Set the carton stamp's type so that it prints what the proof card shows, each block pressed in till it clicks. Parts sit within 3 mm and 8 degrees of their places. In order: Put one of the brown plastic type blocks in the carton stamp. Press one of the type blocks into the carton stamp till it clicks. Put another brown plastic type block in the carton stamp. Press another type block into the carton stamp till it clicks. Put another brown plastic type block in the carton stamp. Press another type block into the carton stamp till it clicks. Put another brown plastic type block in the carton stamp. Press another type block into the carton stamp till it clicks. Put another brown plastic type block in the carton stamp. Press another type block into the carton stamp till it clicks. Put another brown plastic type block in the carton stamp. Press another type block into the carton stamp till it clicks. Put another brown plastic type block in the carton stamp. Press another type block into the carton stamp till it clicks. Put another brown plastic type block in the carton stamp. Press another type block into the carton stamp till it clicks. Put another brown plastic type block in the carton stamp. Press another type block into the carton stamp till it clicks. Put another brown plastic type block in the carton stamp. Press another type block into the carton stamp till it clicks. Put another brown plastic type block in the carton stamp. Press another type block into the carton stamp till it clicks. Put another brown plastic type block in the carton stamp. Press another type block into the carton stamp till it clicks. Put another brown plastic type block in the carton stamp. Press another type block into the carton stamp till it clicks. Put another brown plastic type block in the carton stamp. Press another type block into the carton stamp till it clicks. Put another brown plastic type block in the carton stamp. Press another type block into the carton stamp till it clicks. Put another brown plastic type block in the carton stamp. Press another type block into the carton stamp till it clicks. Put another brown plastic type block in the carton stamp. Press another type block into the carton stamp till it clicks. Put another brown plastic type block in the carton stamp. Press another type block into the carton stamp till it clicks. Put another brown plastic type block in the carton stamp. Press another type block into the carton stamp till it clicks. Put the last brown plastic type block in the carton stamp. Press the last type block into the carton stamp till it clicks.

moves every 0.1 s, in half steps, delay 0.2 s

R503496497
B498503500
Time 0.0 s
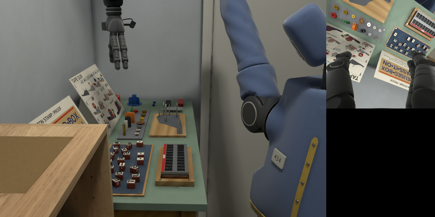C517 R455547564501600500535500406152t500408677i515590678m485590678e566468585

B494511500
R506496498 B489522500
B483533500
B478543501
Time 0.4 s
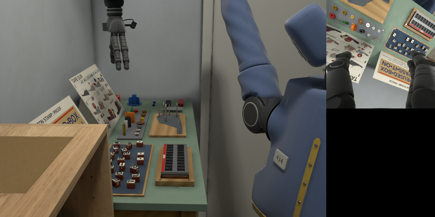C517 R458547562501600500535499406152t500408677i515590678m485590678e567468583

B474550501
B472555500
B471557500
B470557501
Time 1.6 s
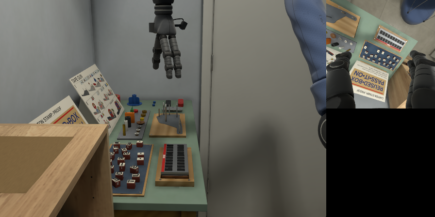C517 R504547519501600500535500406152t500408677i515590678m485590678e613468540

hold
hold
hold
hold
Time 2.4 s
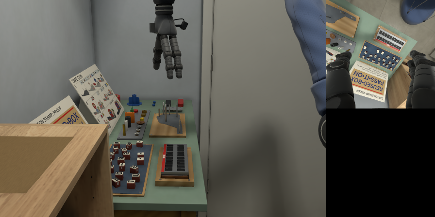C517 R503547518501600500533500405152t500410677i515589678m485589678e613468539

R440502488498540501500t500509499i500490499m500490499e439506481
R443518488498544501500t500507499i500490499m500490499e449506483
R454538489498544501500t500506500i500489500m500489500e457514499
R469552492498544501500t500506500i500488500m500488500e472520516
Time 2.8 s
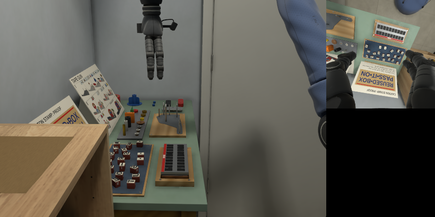C517 R491549516501600499505499400127t500424677i515573678m485573678e602468535

R479562494497544503500t500507500i500488500m500487500e479528534
R488566495497544503500t500508500i500488500m500488500
R490570495497544503500t500508500i500488500m500488500
R492570496498544504500t500508500i500488500m500488500
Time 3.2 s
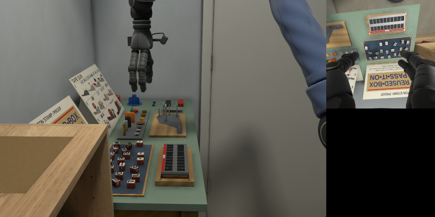C517 R485562515501600498473498404104t500432677i515559678m485558678e596473539

R495568497500544503500t500509500i500488500m500488500
R499566496498544501500t500510500i500488500m500488500
R499568496498544501500t500510500i500488500m500488500
R499568498497544503500t500510500i500488500m500488500e488534532
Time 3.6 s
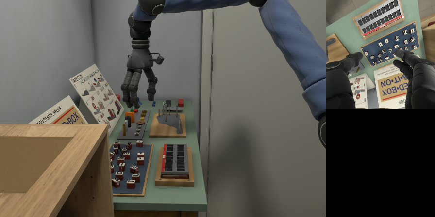C517 R483577515499600498443498418079t500443677i515544678m485544678e591484551

R499568498497544503500t500511500i500488500m500488500e491526523
R502566496500544503500t500512500i500488500m500488500
R502568499500544503500t500512500i500494500m500495500
R500568500498544501500t500512500i500495500m500495500
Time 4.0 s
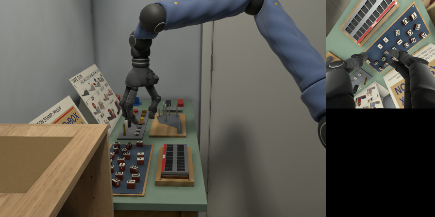C517 R482593515497600498419497441051t500456677i515530678m485530678e589490557

R502568499498544501500t500512500i500496500m500496500
R503564497500544503500i500499500m500499500
R503558497500542503500t500507498i500493498m500493498
R502542499500534503500t500503500i500499500m500499500
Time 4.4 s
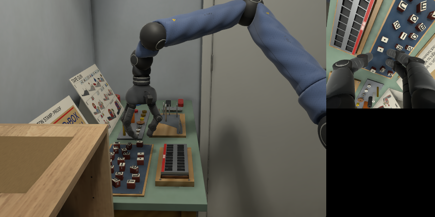C517 R482608515496600499404496471032t500470677i515525678m485525678e584500564

R502526499500526503500t500507498i500495499m500495499
R503510497500516503500t500516495i500489497m500489497
R504502499500506500500t500502500i500499500m500499500
R503498500500502500500t500496502i500505501m500505501
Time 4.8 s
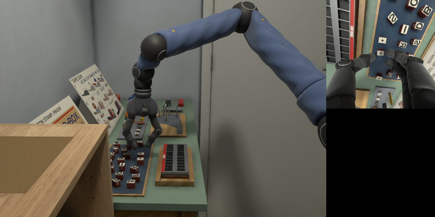C517 R482615515494600500401494491017t500479674i515519677m485519677e582506567

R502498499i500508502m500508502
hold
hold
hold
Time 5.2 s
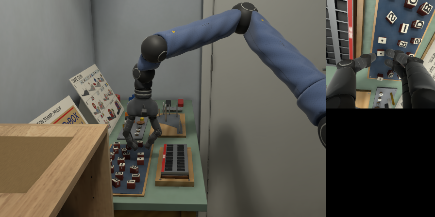C517 R482615515494600500401494492025t500476676i515523678m485523678e582506567

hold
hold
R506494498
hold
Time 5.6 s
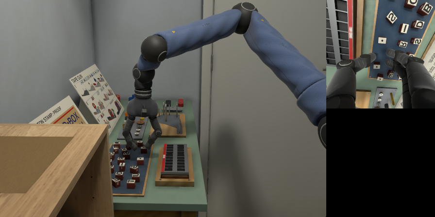C517 R482615515494600500401494492025t500476676i515523678m485523678e582506567

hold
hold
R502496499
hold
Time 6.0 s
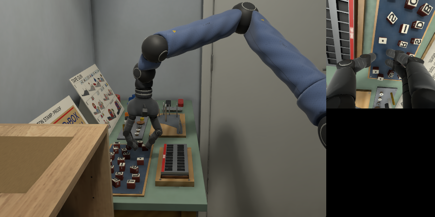C517 R482615514494600500401494492025t500476676i515523678m485523678e583506567

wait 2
R505496515
R506496532
R508498546
R508498556e525494508
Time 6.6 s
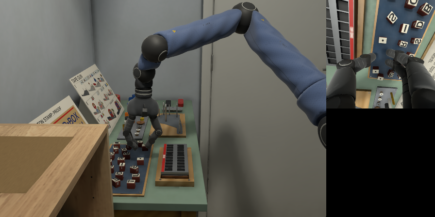C517 R483615517494600500401494492025t500476676i515523678m485523678e584507569

R509498560e529476497
R510496558e525484502
R508500543
R505504527
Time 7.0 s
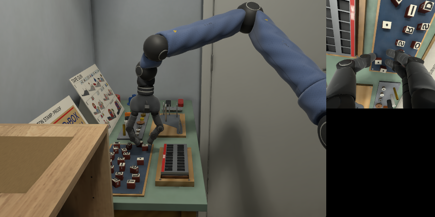C517 R484615529494600499401494492025t500476676i515523678m485523678e591504570

R503504513
R501500504
R503498500
hold
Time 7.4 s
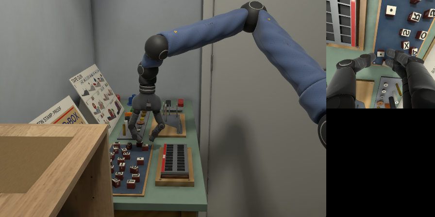C517 R485616534494600499401494492025t500476676i515523678m485523678e592505572

hold
hold
hold
R502510499500502500500
R500524500
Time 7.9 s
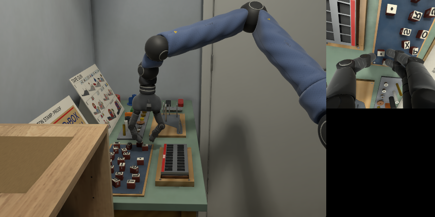C517 R485616534494600500401494492025t500476676i515523678m485523678e592505572

R500528500
R502520499
R504510499
R504504499
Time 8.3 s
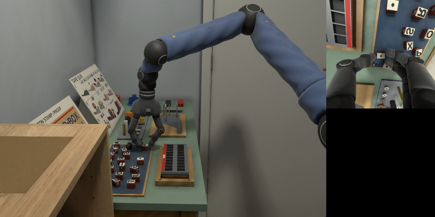C517 R484622534494600500400494493025t500476676i515523678m485523678e590508573

hold
hold
Rt500503500i500497500m500497500
Rt500504500i500496500m500496500
Rt500504500i500496500m500496500
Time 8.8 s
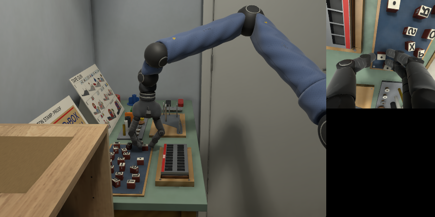C517 R485623534494600500400494493024t500476676i515523678m485523678e590508573

Rt500504500i500496500m500496500
Rt500501500i500499500m500499500
Rt500504499i500498499m500497499
Rt500506497i500495498m500495498
Rt500507497
Rt500508497i500494498m500494498
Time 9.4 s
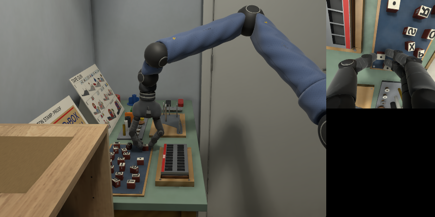C517 R485623534494600500400494493019t500479677i515520678m485520678e590508573

Rt500507498
hold
hold
R502484499
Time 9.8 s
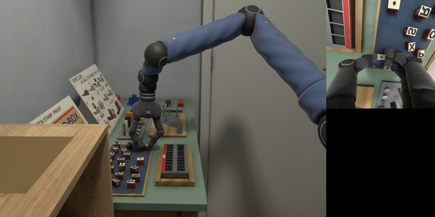C517 R485623534494600500400494493017t500480676i515520678m485520678e590508573

R503468497
R506448495501502502500
R512436490503502503500
R532436473503502503500
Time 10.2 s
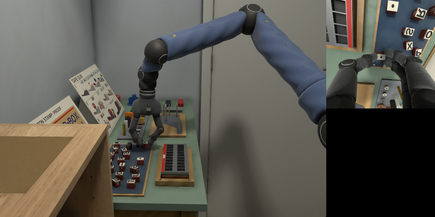C517 R485617534494600500400494493017t500480676i515520678m485520678e592506572

R550450457504504505500
R562468447504506505500e537486503
R567482443504506505500e532490504
R569492439504504505500e529496507
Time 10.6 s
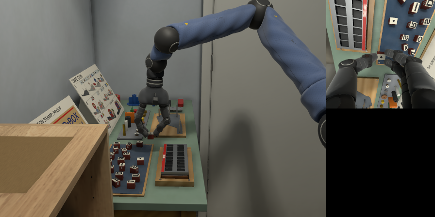C517 R494607526490599503401490496017t500480676i515520678m485520678e600501572

R569496439503504503500
R569498439503504503500
R567498440503504503500
R562498447503504503500
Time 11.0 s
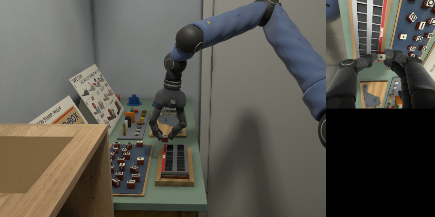C517 R508607514487599506401487499017t500480676i515520678m485520678e606499572

R553502455503504503500
R537506469503504503500
R521506482
R509506492500502500500
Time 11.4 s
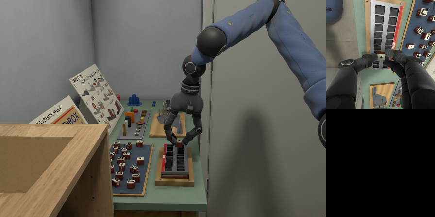C517 R519607504484598510401483501017t500480676i515520678m485520678e608497571

R505504496
hold
hold
hold
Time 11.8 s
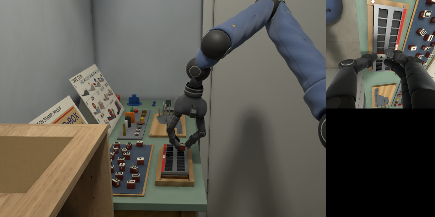C517 R520609503484598510401483502017t500480676i515520678m485520678e607497571

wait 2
R500500497501498502500
R497504497503496503500
R497506497
R499506498
R502512499
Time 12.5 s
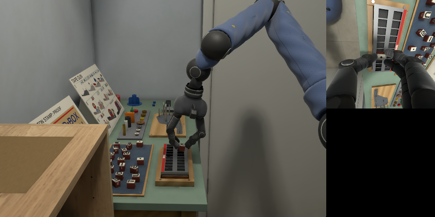C517 R519610503483598511402482500017t500480676i515520678m485520678e606497571

R504518499
R504516499
R503510497
R505504496
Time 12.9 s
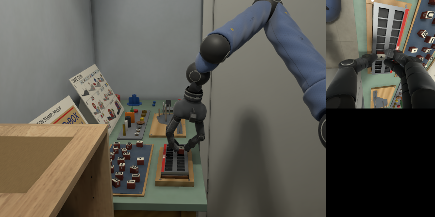C517 R519613503482598511402482500017t500480676i515520678m485520678e605498572

R506500495
hold
R503500497
hold
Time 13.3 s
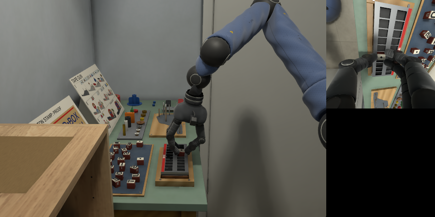C517 R519615503482598511402482500017t500480676i515520678m485520678e604499572

hold
hold
Rt500503499i500497499m500496499
Rt500499500i500499500m500499500
Rt500498500i500502500m500501500
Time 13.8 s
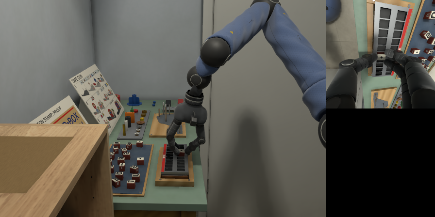C517 R519615503482598511402482500017t500481676i515520678m485520678e604499572

Rt500497500i500503500m500503500
hold
Rt500498500
hold
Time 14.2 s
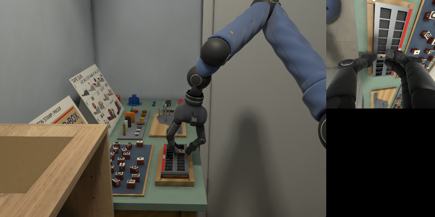C517 R519615503482598511402482500022t500478676i515522678m485523678e604499572

Rt500499500
R501490502498500501500t500499500i500501500
R500480500494500500500t500499500
R491474502490500501500
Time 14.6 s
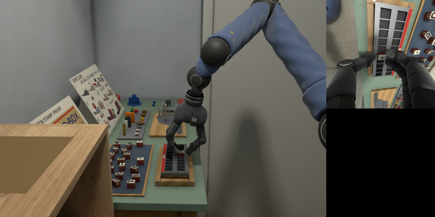C517 R519614503482598510402482500024t500476676i515523678m485523678e605499572

R477474504488502502500
R470484505490502501500
R469496503492502499500e491516511
R480506501e489516509
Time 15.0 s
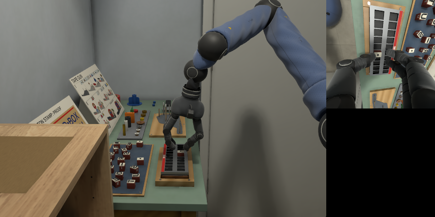C517 R515610503482598503402482502025t500475676i515524678m485523678e607503576

R497510500e493516511
R504510499e499516511
R504512499t500498501e498514510
R504512499
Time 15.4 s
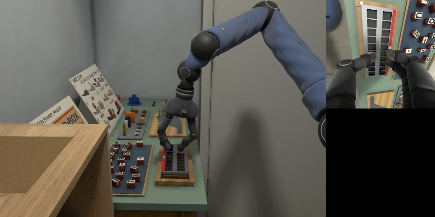C517 R513612504483598501402483503023t500478675i515524678m485523678e605504577

Rt500495502
Rt500494503
Rt500493504
Rt500492504
R500500500500496503500t500496502i500499500m500499500
R499486498500490500500t500500501i500496499m500496499
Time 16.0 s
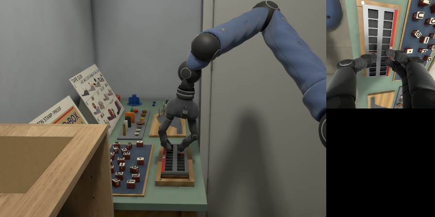C517 R513612504483599501401483503022t500479675i515524678m485523678e605505577

R487476488500484500500t500504499i500494499m500494499
R466470469502476499500t500507498i500494499m500494499
R447478453500474497500t500506498i500495499m500495499
R434488444500474497500t500496502i500503501m500503501
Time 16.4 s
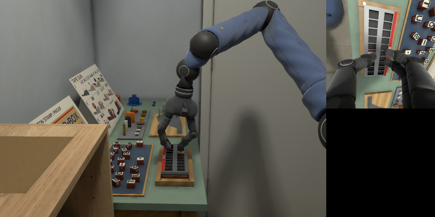C517 R510609502484599499401484495017t500480675i515519677m485519677e603502574

R427496442500474497500m500504501
R423496440500474497500t500495502i500504501e423470431
R420494437500472497500
R420494434500472497500
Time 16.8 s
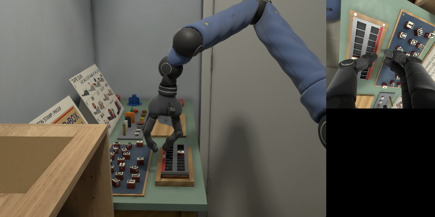C517 R496608490488599497404488475019t500478677i515520678m485520678e587494559

R421498436500472497500
R420504437502472499500
R427512442502472499500
R445524454502474499500e427532467
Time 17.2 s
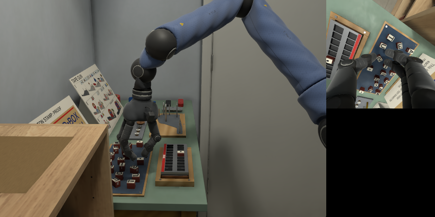C517 R478608477493600496411492456020t500478677i515521678m485521678e570489541

R465528472500476500500e438554501
R482526489500480500500e456548514
R496516495500486500500e475530508
R502506496500492500500
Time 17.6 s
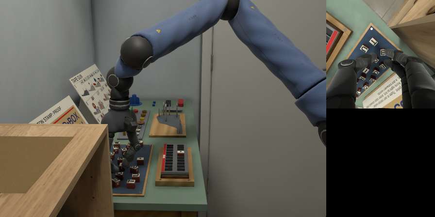C517 R467614468495600497420494440020t500478677i515521678m485521678e558495536

R502502499500496500500
R502500499
hold
hold
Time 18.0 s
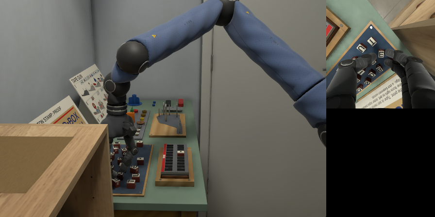C517 R467616468496600496424495435020t500478677i515521678m485521678e556497536

R502496499
hold
hold
R498508501
R496516501
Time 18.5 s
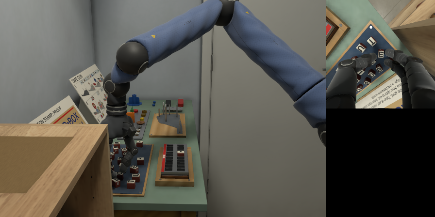C517 R467616468496600496424495435020t500478677i515521678m485521678e556497536

R496518501
R500514500
R503514497
R503514497
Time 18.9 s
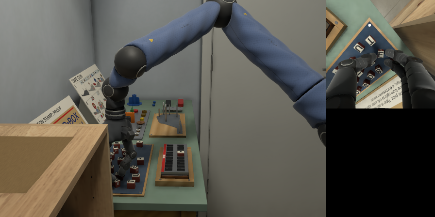C517 R466620468496600496424495435020t500478677i515521678m485521678e554498536

R502510499
R503504500
hold
hold
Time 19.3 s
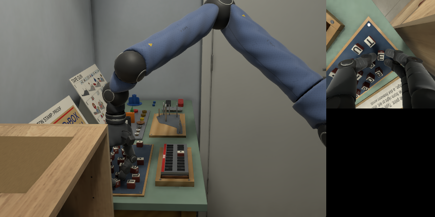C517 R466623468496600496424495435020t500478677i515521678m485521678e553500536

R502496499t500505500i500497500m500496500
Ri500496500
R502498499t500505500i500496500m500495500
Rt500501500i500499500m500500501
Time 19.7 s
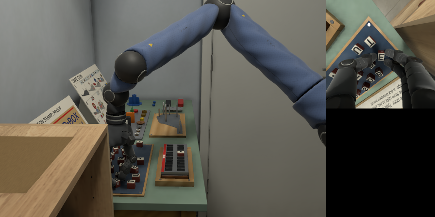C517 R466623468496600496424495435015t500481677i515519678m485519678e553500536

Rt500504498i500499499m500498499
Rt500507497i500496498m500496498
Rt500509496i500494498m500494497
Rt500507497
hold
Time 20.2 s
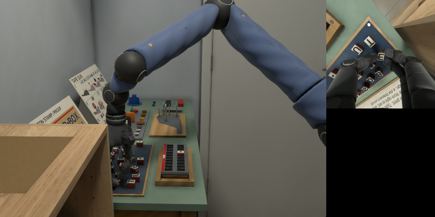C517 R466623468496600496424495435013t500482676i515519678m485518678e553500536

hold
R502484499
R503468500
R507448502500492503500
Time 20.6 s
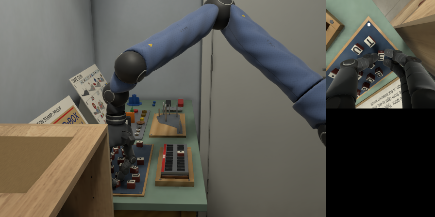C517 R466623468496600496424495435013t500483676i515518678m485518678e554499536

R515436508500484503500
R539436530498474504500
R564448553498466507500
R581468568498464507500
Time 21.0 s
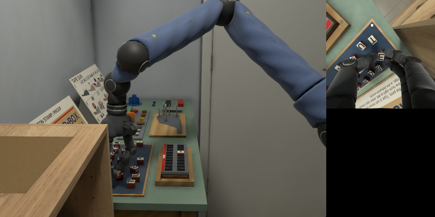C517 R468612470494600495429493430013t500483676i515518678m485518678e562495540

R584486571498464504500
R578498567498466504500
R574500563498468504500
R571498558497470503500
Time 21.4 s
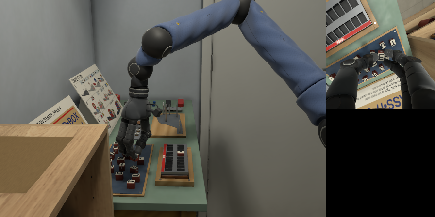C517 R484607484491599491451488414013t500483676i515518678m485518678e581499561

R569498557498472501500e562556576
R565500555498472501500e549578579
R559502547498468501500e551564567
R551504541497466503500e558526537
